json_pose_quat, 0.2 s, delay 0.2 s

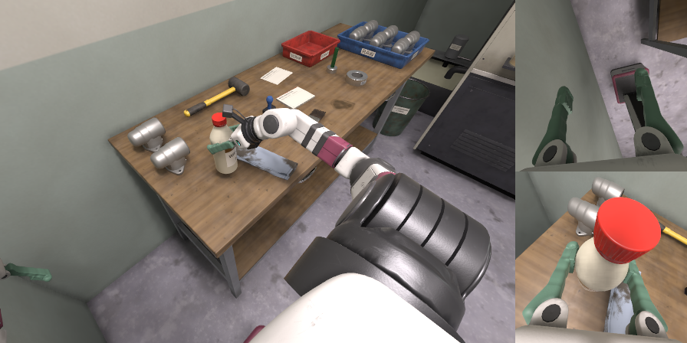R 539 -356 151, 78 26 -57, 31 -95 0, 70. L 563 212 67, 0 0 -100, 0 -100 0, 100. Camera 104 -56 626, 44 -46 -77, -72 -69 0
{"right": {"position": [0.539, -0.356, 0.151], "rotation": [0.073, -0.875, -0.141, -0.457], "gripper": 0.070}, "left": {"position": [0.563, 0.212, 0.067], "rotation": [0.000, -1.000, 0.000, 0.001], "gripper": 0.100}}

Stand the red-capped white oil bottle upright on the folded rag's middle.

{"right": {"position": [0.519, -0.439, 0.153], "rotation": [0.071, -0.875, -0.140, -0.458], "gripper": 0.061}, "left": {"position": [0.562, 0.212, 0.067], "rotation": [0.000, -1.000, 0.000, 0.000]}}
